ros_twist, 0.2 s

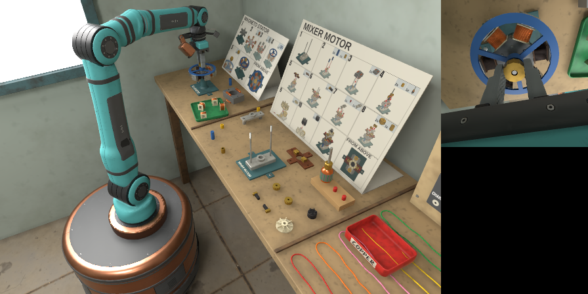R 359 524 136, 0 0 -100, 46 -89 0, 27. Camera 545 -952 802, -7 78 -63, 100 3 -7

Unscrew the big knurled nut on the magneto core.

twist: {linear: {x: 0.000, y: 0.000, z: 0.000}, angular: {x: 0.00, y: -0.02, z: 0.65}}
gripper: {position: 0.000}
